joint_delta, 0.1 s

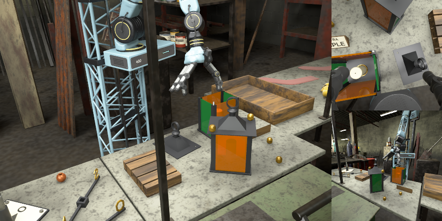R joints -19 21 -23 135 -34 9 148, 589 -81 1010, 30 -24 -92, -47 -88 7, 136, tips 0 -81 176, 30 123 159, 0 78 178, -30 123 158. Torso joints 567. Base. Camera 1318 -1059 1486, -63 65 -42, 74 67 -6

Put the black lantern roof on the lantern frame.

R524500506492530528541484t500507500i500502499m500490500r500501499 B500500500
